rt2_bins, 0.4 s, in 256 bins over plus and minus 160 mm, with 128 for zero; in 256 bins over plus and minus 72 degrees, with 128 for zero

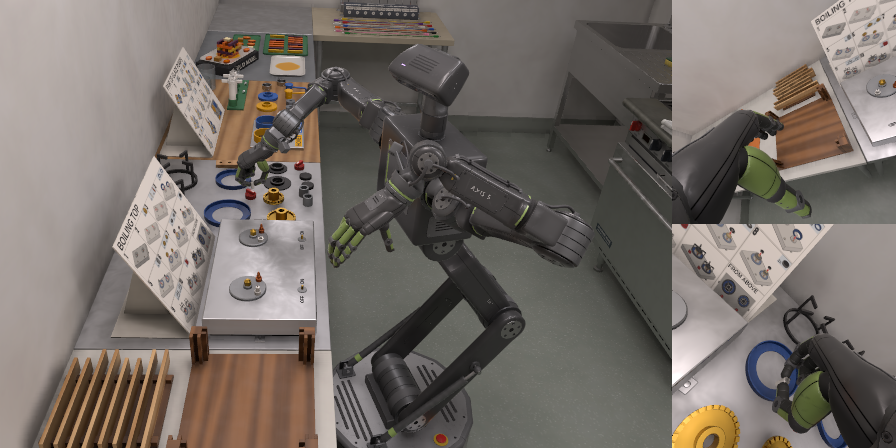R 421 -323 114, 0 -1 -100, 99 -10 0, 0, tips 18 35 106, 19 56 108, 6 45 63, -10 42 56, -22 42 51. L 332 373 354, 0 0 -100, -100 0 0, 96, tips 15 12 123, 21 -106 124, 4 -106 125, -13 -107 122, -28 -104 102. Base. Camera 706 1287 1060, -27 -79 -55, -95 29 5

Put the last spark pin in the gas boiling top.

0 133 202 141 129 128 145 255 128 128 128 128 128 128 128 128 128 128 128 128 128 128 128 128 128 128 128 128 128 0 128 128 128 128 128 128 128 128 128 128 128 128 128 128 128 128 128 128
